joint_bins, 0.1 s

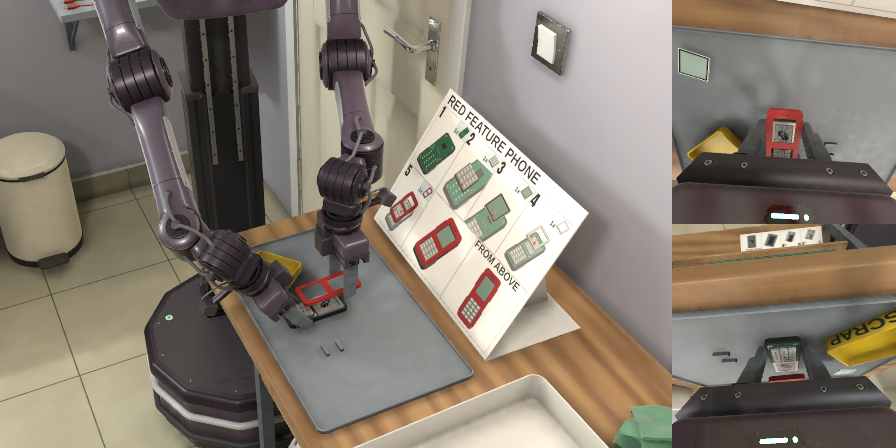R joints 44 -9 14 19 -43 -63 -66, 562 11 19, -10 57 -82, -98 -18 0, 50. L joints 23 -4 -10 66 -30 -89 -39, 544 98 58, 0 0 -100, 99 17 0, 50. Torso joints 856. Camera 1655 -235 1083, -76 22 -61, 27 96 0

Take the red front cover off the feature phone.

128 128 128 128 128 128 128 94 134 130 132 121 127 130 125 93 128
